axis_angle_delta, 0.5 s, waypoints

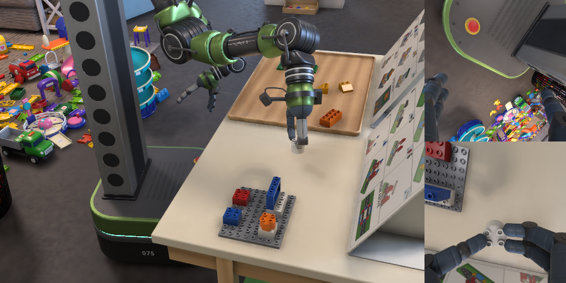R 534 -582 841, 0 -2 -100, -12 99 -2, 20, tips 0 -19 129, 12 18 130, -12 18 131. L 142 211 487, -50 -10 -86, -74 -47 48, 126, tips 0 75 145, 12 -74 147, -12 -74 147. Base. Camera 505 -1519 1478, -14 82 -56, 99 13 -6

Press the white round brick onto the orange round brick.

right position: -4.8 -15.9 0.5; rotation: -0.07 0.03 -1.00 15.3; gripper: 0.5; thumb: 0.0 1.0 -0.5; index: 0.0 -0.7 -0.3; middle: 0.0 -0.8 -0.3
left position: 0.0 0.0 0.0
base: 0.0 0.0 0.0
